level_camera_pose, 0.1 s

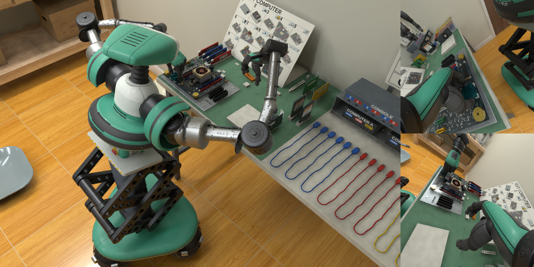R 197 933 1156, 1 100 0, -44 0 90, 70, tips 15 4 124, 23 89 125, 7 89 125, -10 41 67, -21 39 60. L -123 1080 1343, 1 100 -2, -69 2 72, 17, tips 15 -24 124, 14 -69 125, 6 -45 63, -10 -43 56, -22 -42 51. Base. Camera 1964, -1 74 67, 100 1 0
R549733539501600500456500590070t500500500i500500500m500500500r500500500l500500500 L469770586501600498431502572017t500500500i500500500m500500500r500500500l500500500 B500500500

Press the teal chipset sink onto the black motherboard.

R550733539500600500456500590070t500499500i500501500m500501500r500500499 L469771586500600498431502573003t502481495i504520494
